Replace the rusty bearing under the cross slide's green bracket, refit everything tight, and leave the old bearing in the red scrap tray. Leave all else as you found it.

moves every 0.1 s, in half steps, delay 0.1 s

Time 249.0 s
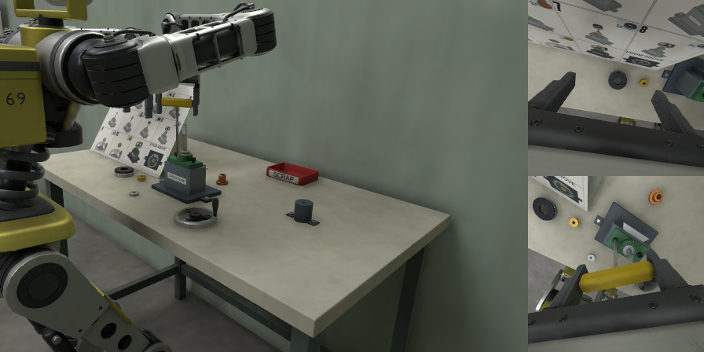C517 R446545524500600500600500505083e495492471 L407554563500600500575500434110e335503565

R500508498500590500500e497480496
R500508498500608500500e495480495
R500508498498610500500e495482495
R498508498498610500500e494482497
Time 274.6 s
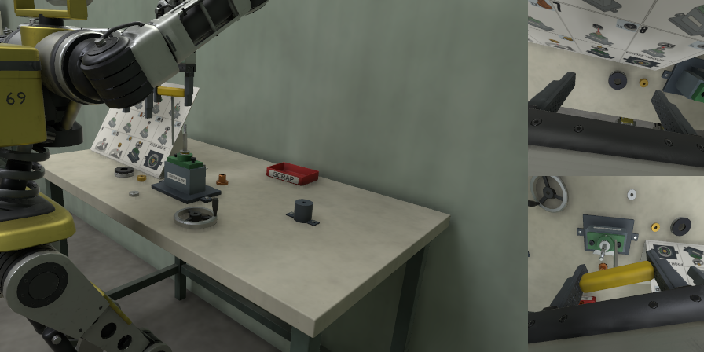C517 R444537518500600500403500525083e491474464 L407554563500600500575500434110e335503565

R509500489500410502500e519520494
R513500492500400500500e523526495
R515502492500394500500e523530497
R515502492500392500500e521530497
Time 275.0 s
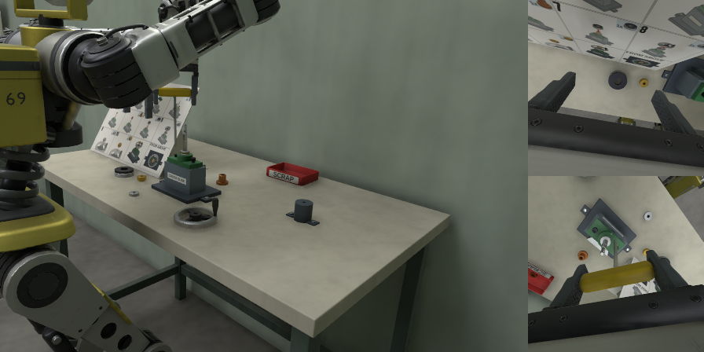C517 R446537516500600500410500456083e496480463 L407554563500600500575500434110e335503565

R515504492500392500500e521530497
R517504494500392500500e519528496
R517504494500392500500
R517504494500392500500
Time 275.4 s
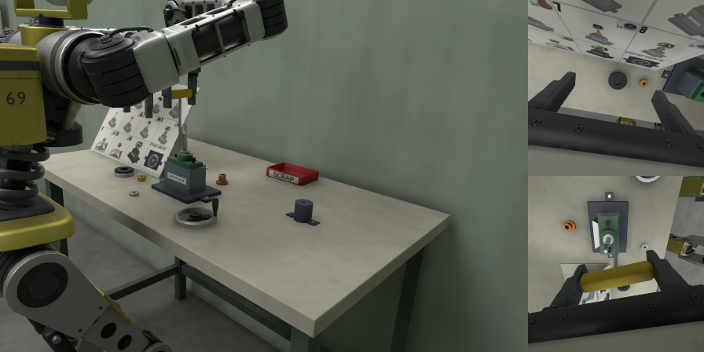C517 R450538514500600500471500404083e500486462 L407554563500600500575500434110e335503565

R517504496498392500500
R519504496498390498500
R519504496500390500500e511522495
R517504496500392500500e511520493
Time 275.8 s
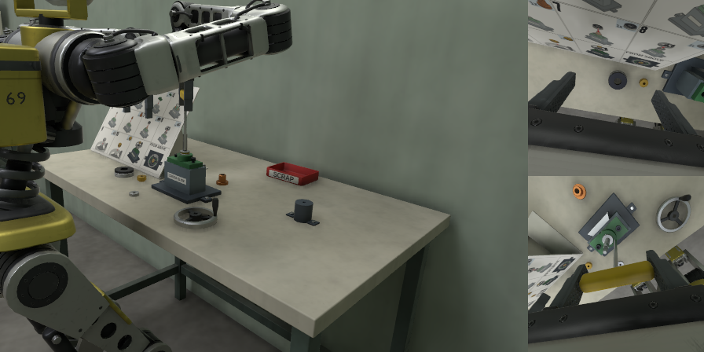C517 R454539514500600500551500414083e503492461 L407554563500600500575500434110e335503565

R516506498500392500500e511522493
R516506498500396500500e509520495
R514504498500406500500
R510502499500430500500
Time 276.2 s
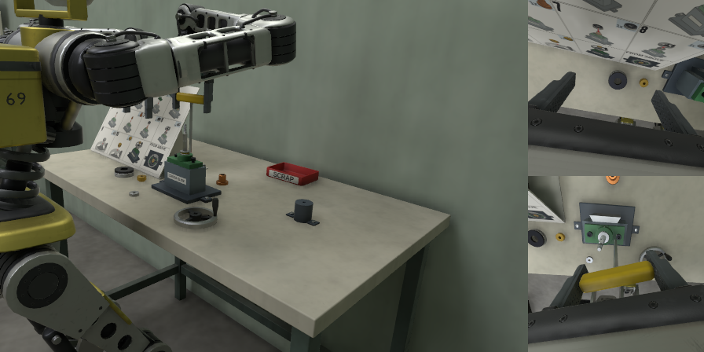C517 R458540513500600500597500476083e505497460 L407554563500600500575500434110e335503565

R506502499500456500500
R504506501500478500500
R500508500
R500506500
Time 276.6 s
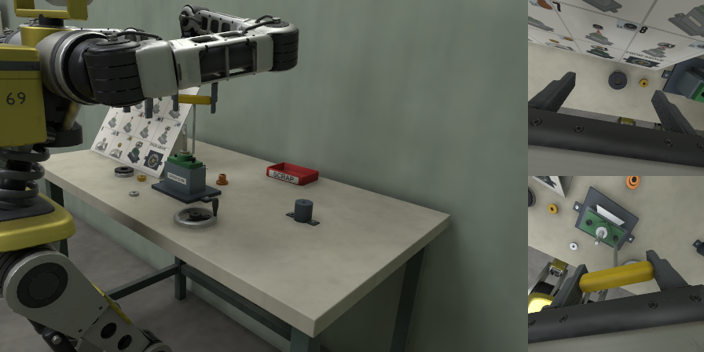C517 R459541513500600500600500505083e506499460 L407554563500600500575500434110e335503565

hold
hold
hold
R500506500
R500512500
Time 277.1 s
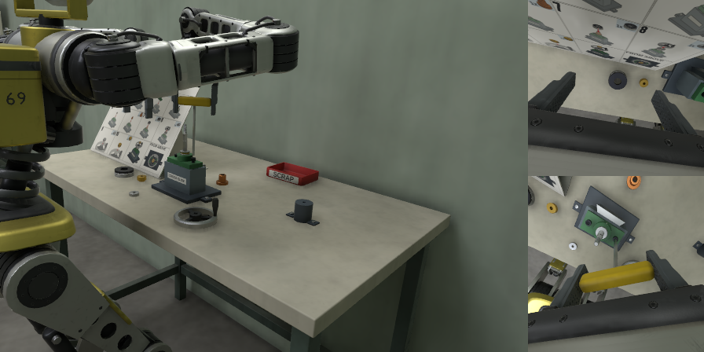C517 R459542513500600500600500505083e506499460 L407554563500600500575500434110e335503565

R500516500
R500516500
R500512500
hold
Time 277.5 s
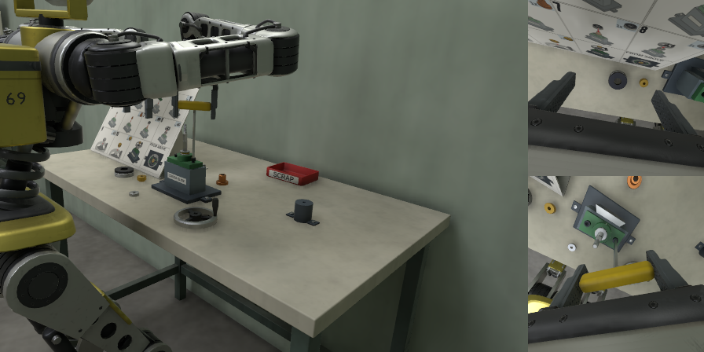C517 R459545513500600500600500504083e506500460 L407554563500600500575500434110e335503565

R500508500500498500500
hold
hold
R500508500500546500500
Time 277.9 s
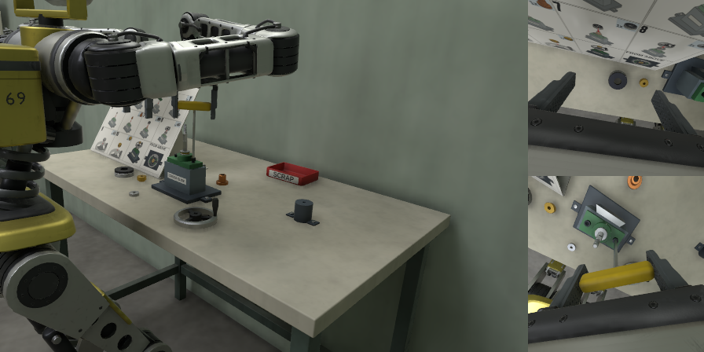C517 R459545513500600500600500505083e506500460 L407554563500600500575500434110e335503565

R500508500500592500500
R500508500500608500500e501486494
R500508500500610500500e501486494
R500508498500610500500e501486494
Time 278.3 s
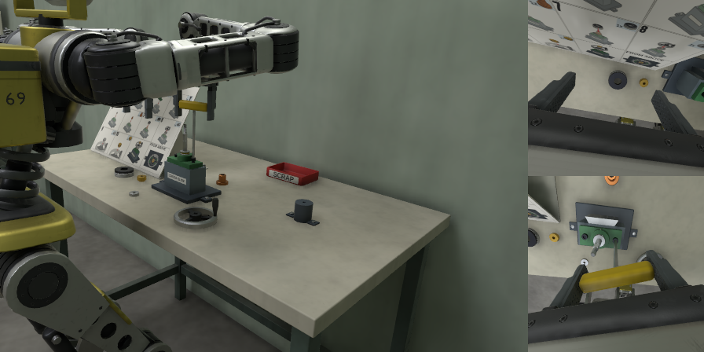C517 R459545513500600500583500445083e506498459 L407554563500600500575500434110e335503565

R500508500500610500500e499484496
R500508500500610500500
R498508500500610500500
R498508500500610500500
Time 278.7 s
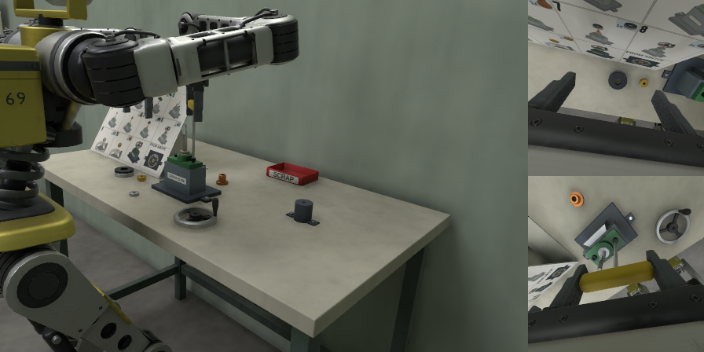C517 R458545512500600500516500401083e506494458 L407554563500600500575500434110e335503565

R498508500500610500500
R498508500500610500500e497482496
R498508500500608500500e497480496
R498508502500608500500e497482496
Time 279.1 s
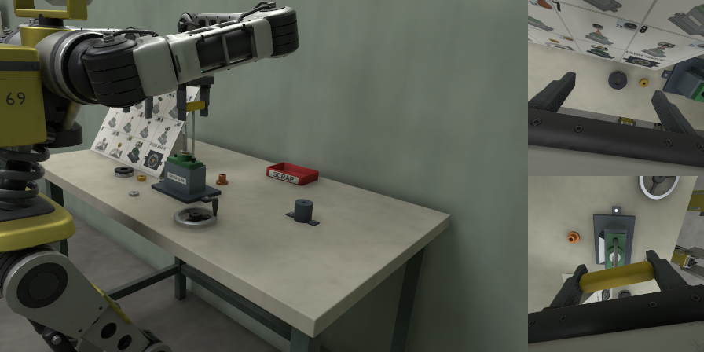C517 R458545512500600500438500421083e505490457 L407554563500600500575500434110e335503565

R500508502500610500500e494482497
R500508502500610500500e494482497
R500508502500610500500e495480495
R500508502500610500500
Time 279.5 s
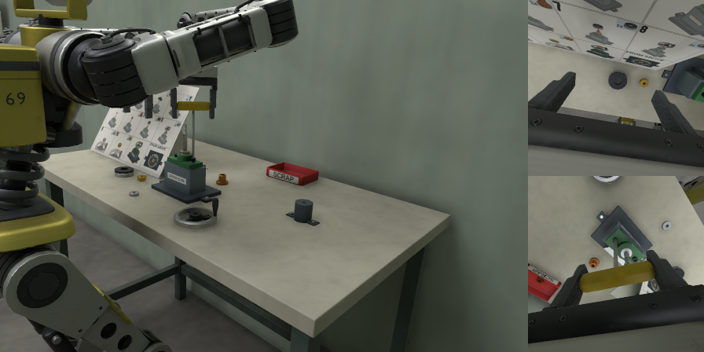C517 R458545513500600500400500491083e503485457 L407554563500600500575500434110e335503565

R500508502500610500500
R500508502500610500500
R500508502500610500500
R500508502500610500500
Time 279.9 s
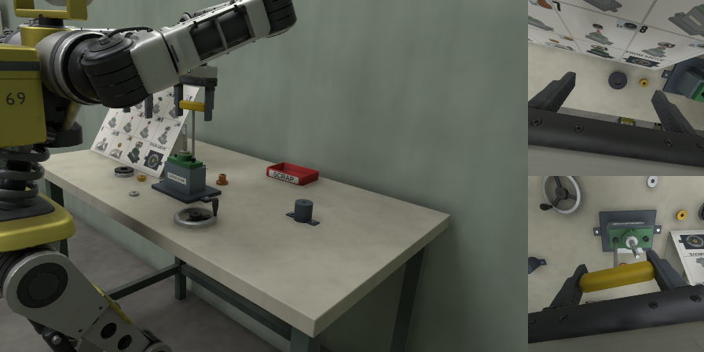C517 R458545513500600500426500567083e501481456 L407554563500600500575500434110e335503565

R500508502500610500500e486472496
R502508500500610500500e484470496
R502508500500608500500e484472496
R502508500500608500500
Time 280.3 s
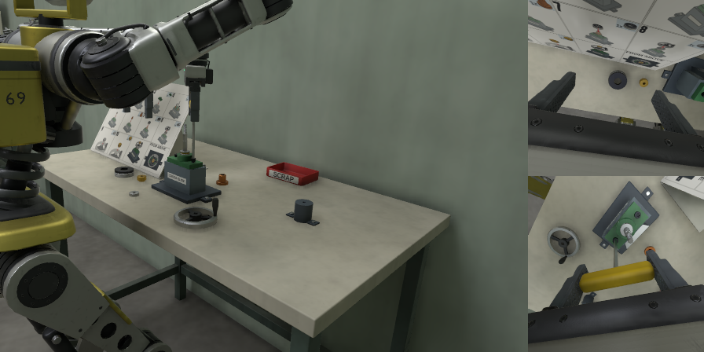C517 R458545513500600500499500600083e498475455 L407554563500600500575500434110e335503565

R500508500500600500500
R500506500
R500504500500502498500
R500492500500488500500
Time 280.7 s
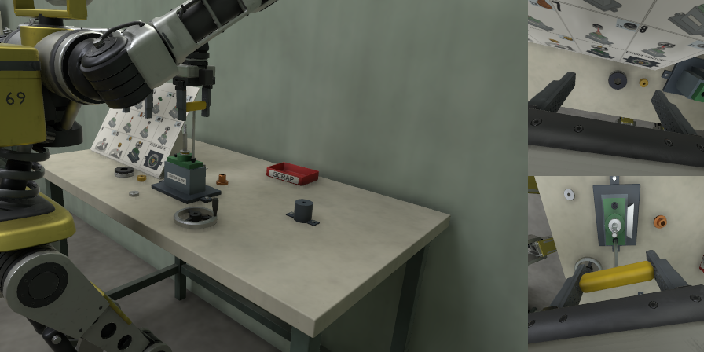C517 R458545513500600500549500587083e496471454 L407554563500600500575500434110e335503565

R500480500500484500500
R500480500500452500500
R498492502500414500500
R498500502500398500500
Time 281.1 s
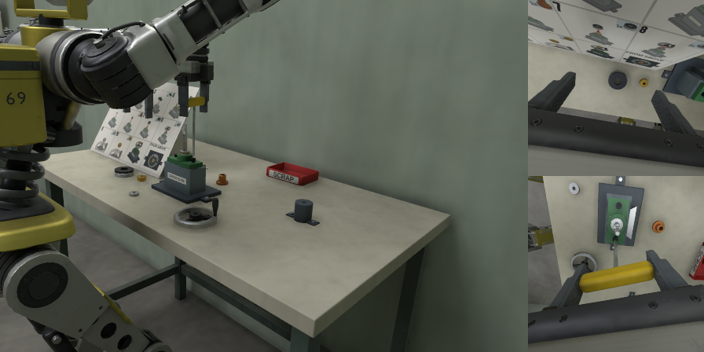C517 R458542513500600500522500598083e498474454 L407554563500600500575500434110e335503565

R498500500500396500500
R498500498500394500500
R500500500500394500500
R500500500500394500500
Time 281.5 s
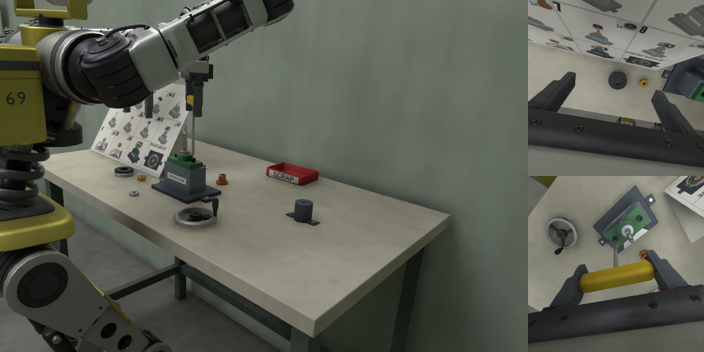C517 R458542513500600500446500584083e501480456 L407554563500600500575500434110e335503565

R498500498500394500500e508518503
R498500498500394500500
R500500498500394500500
R500500498500394500500
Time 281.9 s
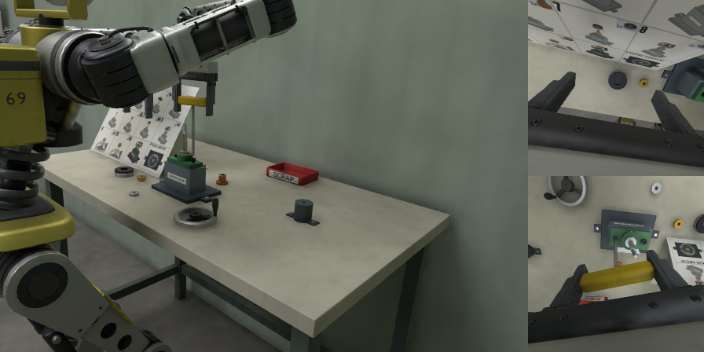C517 R458542513500600500402500519083e503485457 L407554563500600500575500434110e335503565

R500500498500394500500
R500500498500394500500
R502500500500394500500e506518503
R502500500500394500500
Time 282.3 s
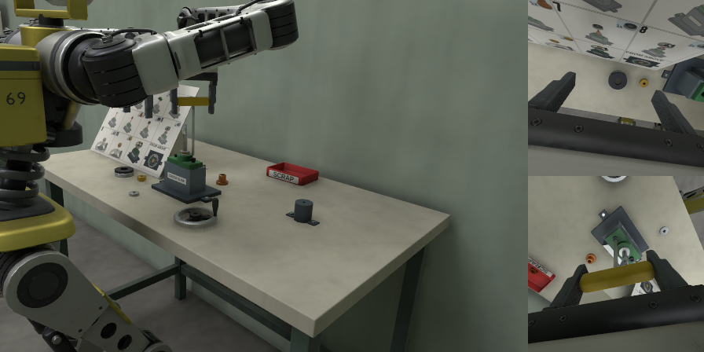C517 R458542512500600500418500442083e505490457 L407554563500600500575500434110e335503565

R500500500500394500500
R500500498500394500500
R502500500500394500500
R502500500498394500500e504512501
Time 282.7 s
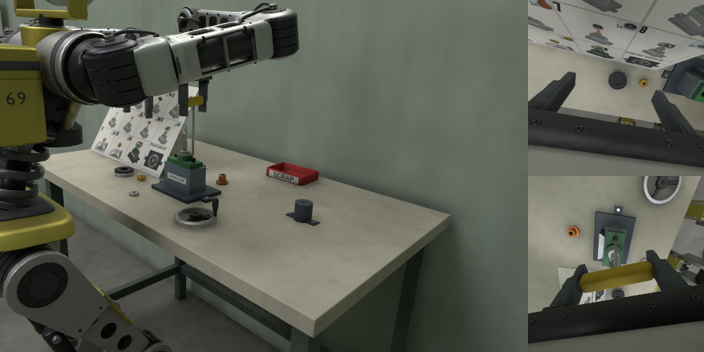C517 R458542512500600500485500401083e506494458 L407554563500600500575500434110e335503565

R502500500498394500500
R500500500500394500500
R500500502500394500500
R500500502500394500500
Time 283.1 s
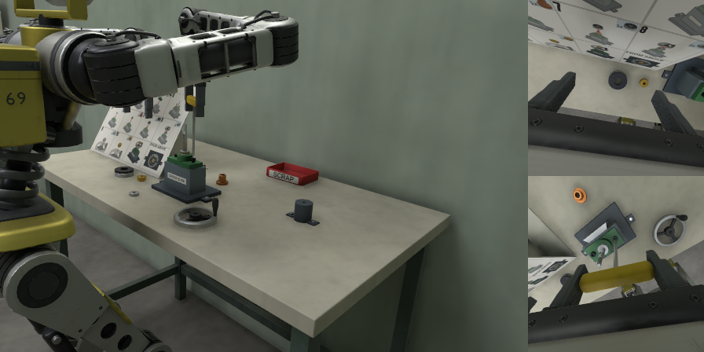C517 R459542512500600500561500420083e506498459 L407554563500600500575500434110e335503565

R500500502500394500500
R502500500500394500500e499510504
R502500500500400500500
R500500500500438500500
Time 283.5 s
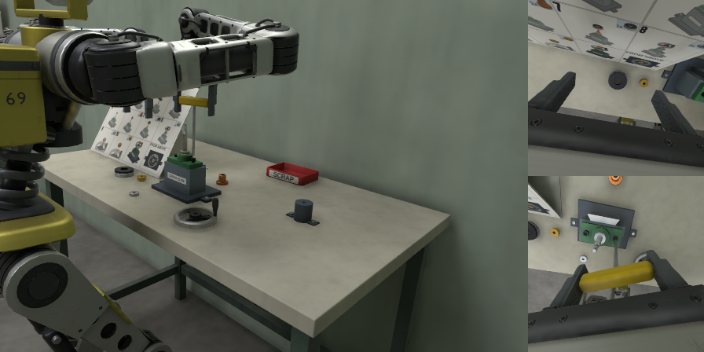C517 R459542513500600500599500488083e506501460 L407554563500600500575500434110e335503565

R500500500500478500500
hold
hold
R500506500
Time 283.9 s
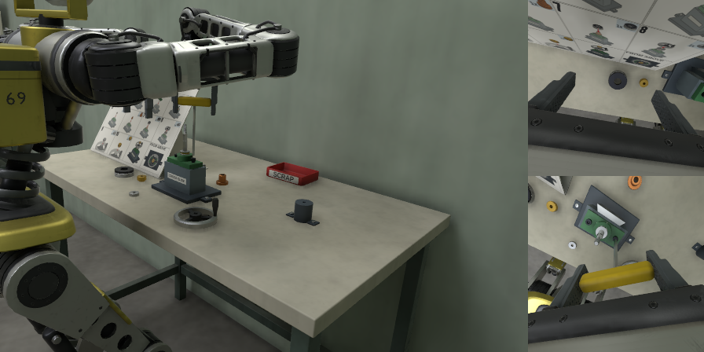C517 R459542513500600500600500507083e506501460 L407554563500600500575500434110e335503565

R500514500
R500518500
R500518500
R500512500
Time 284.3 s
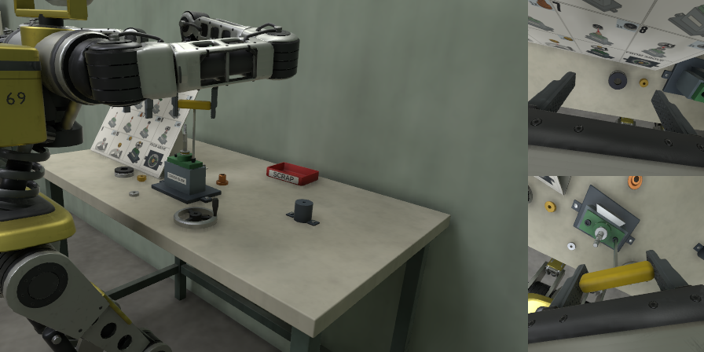C517 R459545513500600500600500506083e507503460 L407554563500600500575500434110e335503565

hold
hold
R500508500500546500500
R500508500500592500500
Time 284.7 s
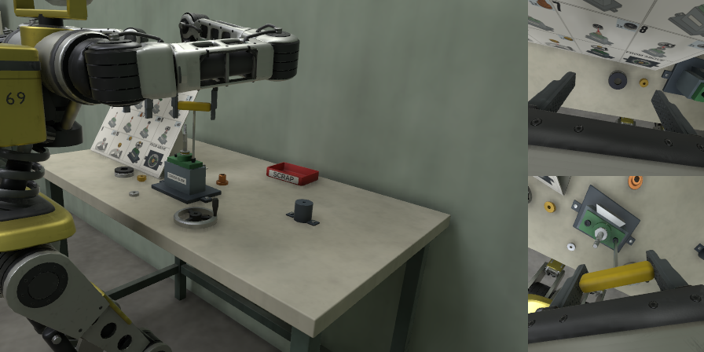C517 R459545513500600500600500493083e506502460 L407554563500600500575500434110e335503565

R500508498500608500500
R500508498500608500500e501486494
R500508498500610500500e501484494
R500508500500610502500e498488498
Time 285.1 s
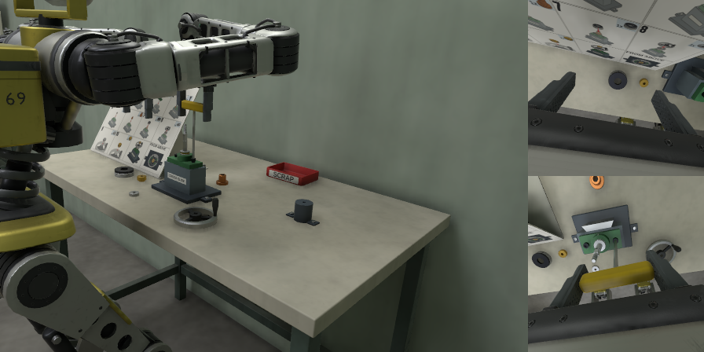C517 R458545512501600500563500423083e506499459 L407554563500600500575500434110e335503565

R500508500500610502500e501488494
R498508500500610500500
R498508500500610500500
R498508500500610500500
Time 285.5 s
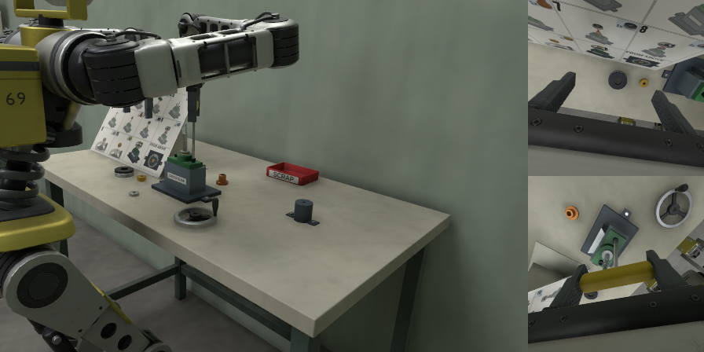C517 R458545512500600500487500401083e506496459 L407554563500600500575500434110e335503565

R498508500500610500500
R498508502500610500500
R498508502500610500500e496482498
R498508502500610502500e497480496
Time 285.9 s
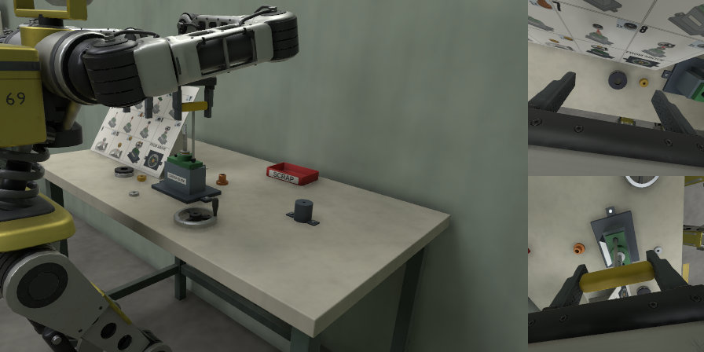C517 R458545512501600500418500443083e505492458 L407554563500600500575500434110e335503565

R498508502500610502500e497482496
R498508502500610500500
R500508502500610500500
R500508502502610500500
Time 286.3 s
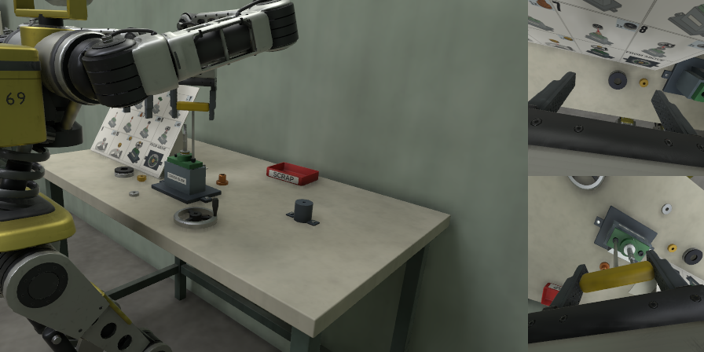C517 R458545513500600500402501521083e504488457 L407554563500600500575500434110e335503565

R500508502502610500500
R500508502500610500500
R502508502500610500500e490476497
R502508502500608500500e491474495
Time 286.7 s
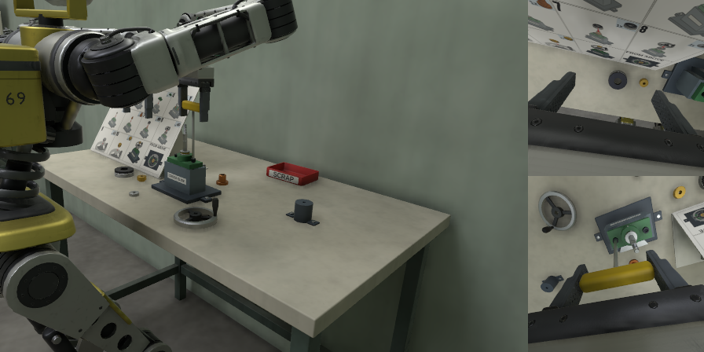C517 R458545513500600500449500586083e502483457 L407554563500600500575500434110e335503565

R502508502500610500500e490478497
R502508500500610500500e490478497
R502508500500610500500e489476495
R500508500500600500500
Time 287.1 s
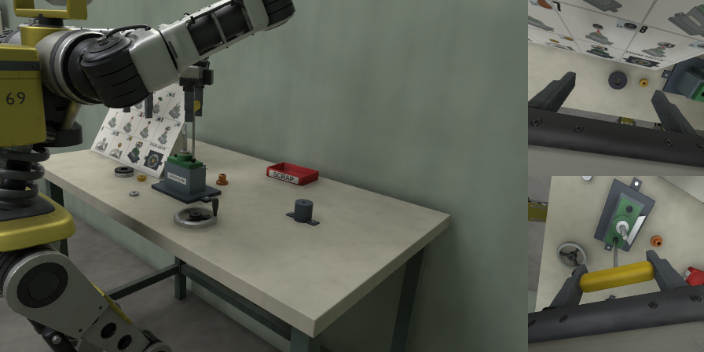C517 R458545513500600500528500596083e500478455 L407554563500600500575500434110e335503565

R500506500500552498500
R500504500500502500500
R500492500500488500500
R500480500500484500500
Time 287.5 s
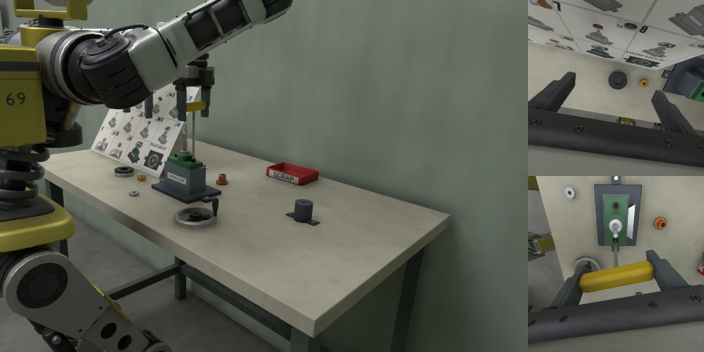C517 R458545513500600500545500589083e499477455 L407554563500600500575500434110e335503565

R500480500500452500500
R498492500500414500500
R498500502500398500500
R498500500500396500500
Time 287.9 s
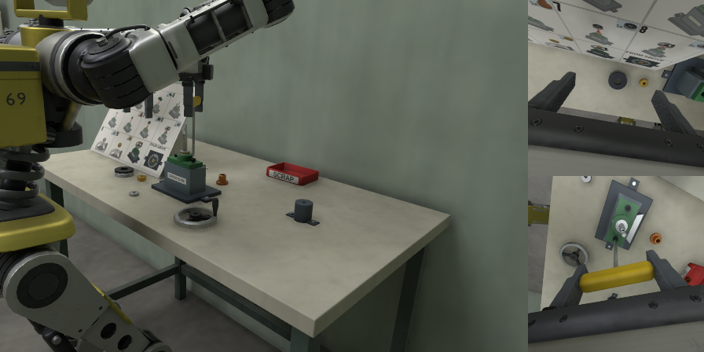C517 R458542513500600500492500600083e501480455 L407554563500600500575500434110e335503565

R500500500500394500500
R498500500500394500500
R498500500500394500500
R500500498500394500500e508516501
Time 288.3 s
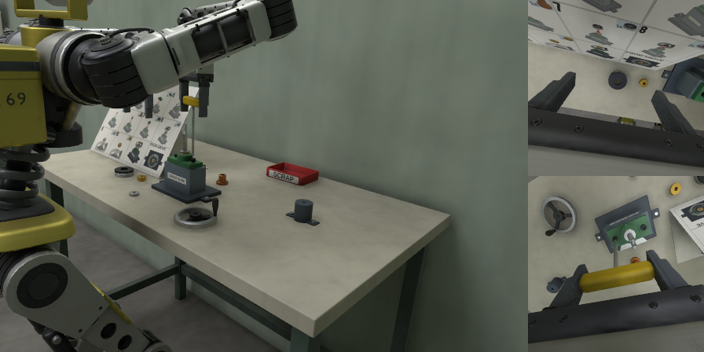C517 R458542513500600500423500563083e503485457 L407554563500600500575500434110e335503565

R500500498500394500500
R500500498500394500500
R500500498500394500500
R500500498500394500500
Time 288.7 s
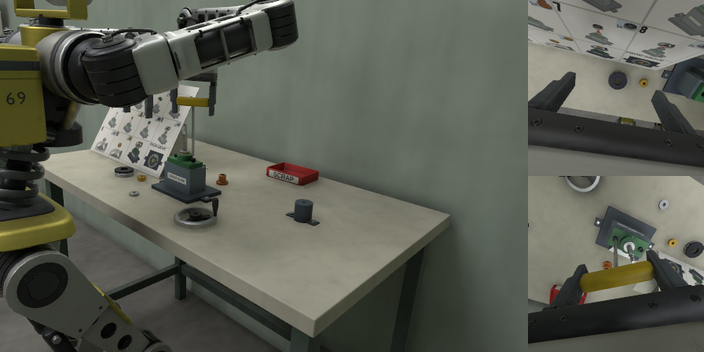C517 R458542513500600500401500488083e504490458 L407554563500600500575500434110e335503565

R500500498500394500500
R500500498500394500500
R502500500500394500500e501514504
R502500500500394500500
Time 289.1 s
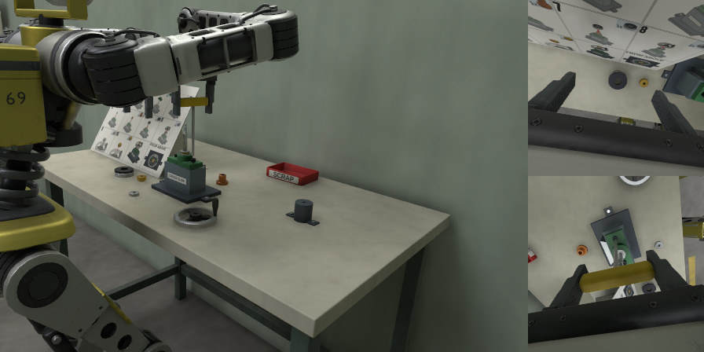C517 R458542512500600500440500420083e505494458 L407554563500600500575500434110e335503565

R500500500500394500500
R500500500500394500500
R502500500500394500500
R502500500498394500500
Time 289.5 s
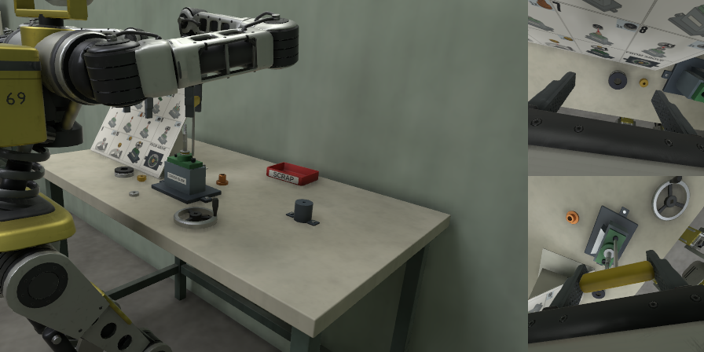C517 R458542512500600500516500401083e506498459 L407554563500600500575500434110e335503565

R502500500500394500500e499510504
R500500502500394500500
R502500500500394500500
R500500502500394500500
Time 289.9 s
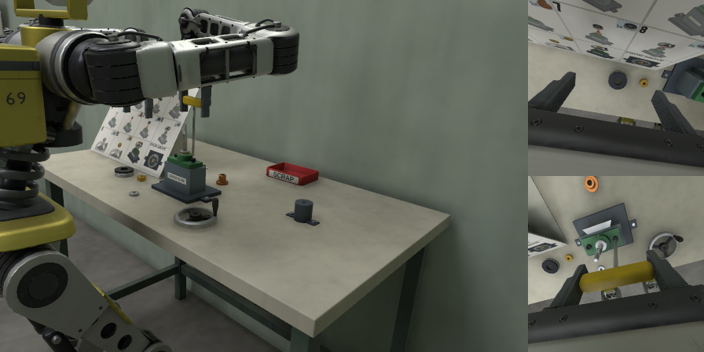C517 R459542512500600500582500443083e506501460 L407554563500600500575500434110e335503565

R500500502500394500500e498490500
R500500502500400498500
R500498500500438500500e501490496
R500500500500478500500
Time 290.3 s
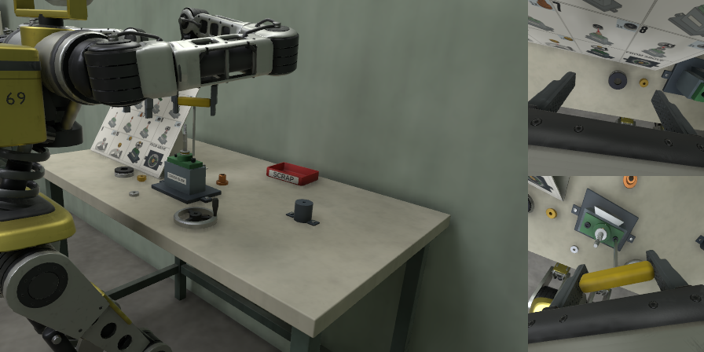C517 R458542513500600500600500506083e506500460 L407554563500600500575500434110e335503565

hold
hold
R500506498
R498514498
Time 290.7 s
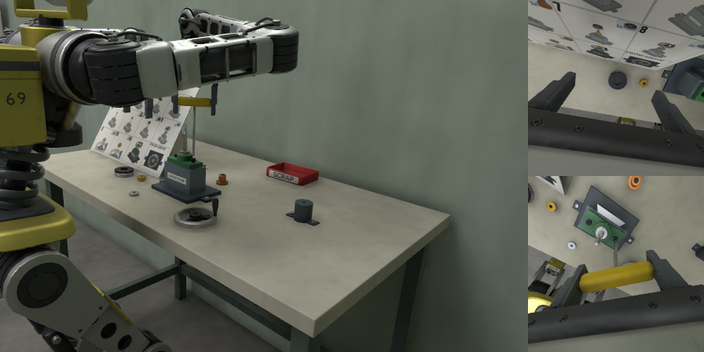C517 R459543513500600500600500507083e506500460 L407554563500600500575500434110e335503565

R498518500
R500518500
hold
R500508500
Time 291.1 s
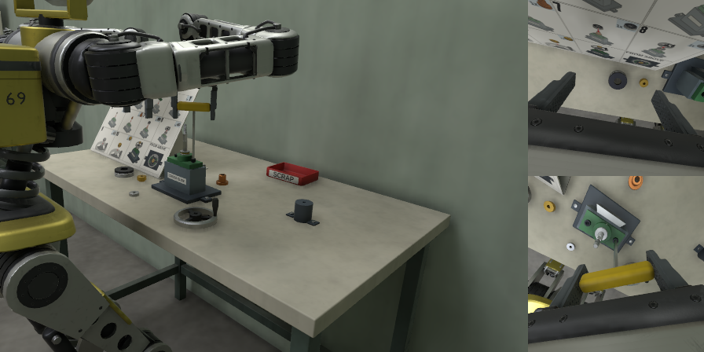C517 R458545513501600501600499507083e506501460 L407554563500600500575500434110e335503565

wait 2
R500508498500544502500
R500508498500590502500
R500508498500608502500
R500508498498610502500
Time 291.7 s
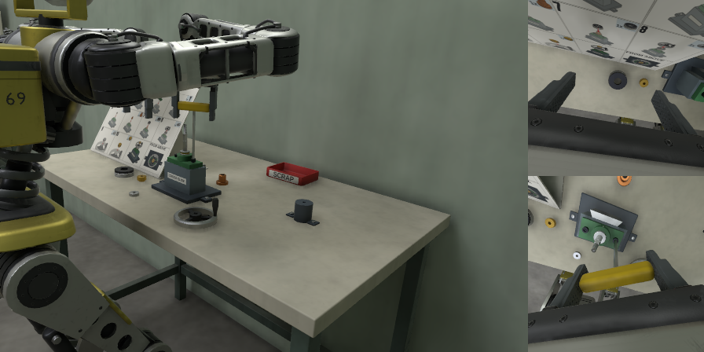C517 R459545513500600501594500465083e506500459 L407554563500600500575500434110e335503565

R498508498498610502500
R498508498500610502500
R498508498500610500500e499484496
R498508500500610502500e496482498
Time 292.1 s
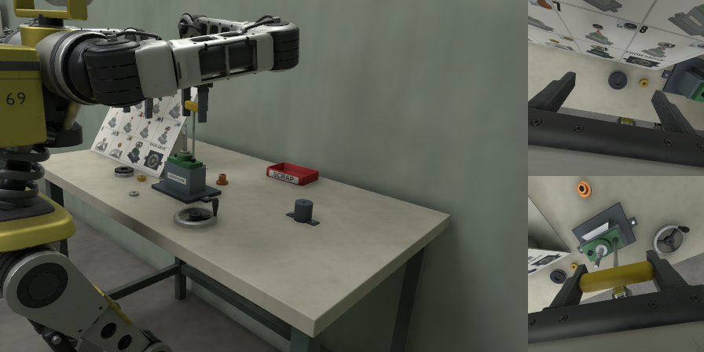C517 R458545512500600501538501408083e506497458 L407554563500600500575500434110e335503565

R498508500500610502500e496484498
R498508500500610502500e499486496
R496508499500610502500e496486499
R496508499500610500500e496486499
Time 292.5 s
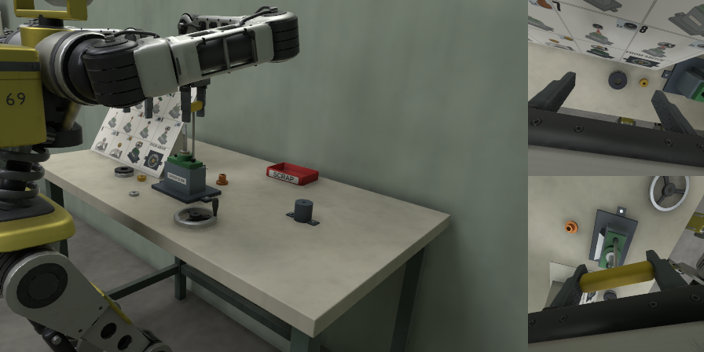C517 R458545512500600500458501409083e505492458 L407554563500600500575500434110e335503565

R498508502500610500500e496484498
R498508502500610502500e496484498
R498508502500610502500e496484498
R498508502500610502500e494484497
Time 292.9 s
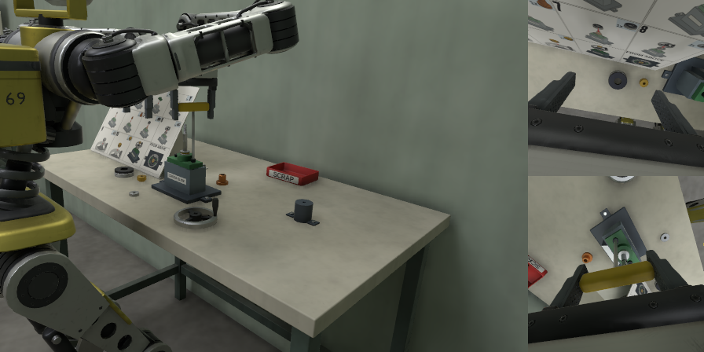C517 R458545512501600500405501469083e504488457 L407554563500600500575500434110e335503565

R498508502500610502500
R500508502500610500500
R500508502500610500500
R500508502500610502500
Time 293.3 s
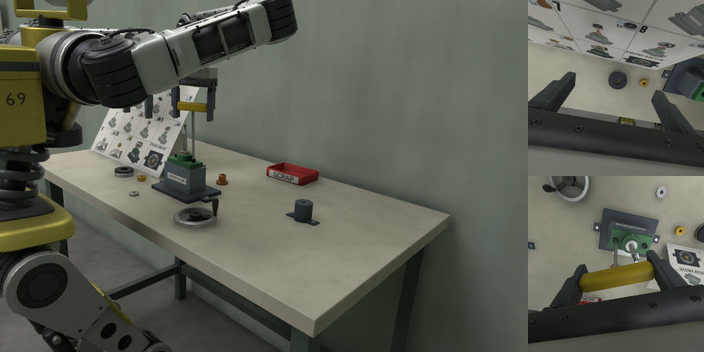C517 R458545513501600500413501549083e502484457 L407554563500600500575500434110e335503565

R500508502502610500500
R500508500500610500500e488474496
R500508502500610500500e486472496
R502508500500610500500e486474496
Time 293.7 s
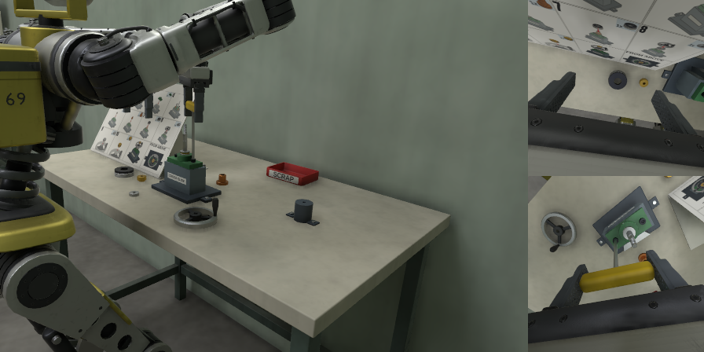C517 R458545513500600500476500597083e500479456 L407554563500600500575500434110e335503565

R502508500500610500500
R502508500500602500500
R500506500500554500500
R500504500500502500500
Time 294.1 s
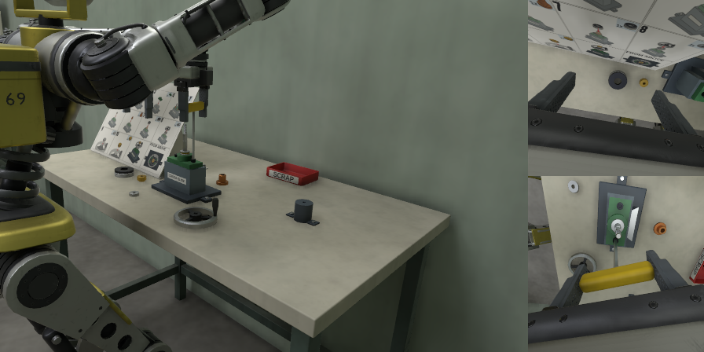C517 R458545513500600500548500587083e498474455 L407554563500600500575500434110e335503565

R500492500500486500500
R500480500500484500500
R498480500500454500500
R498492500500416500500
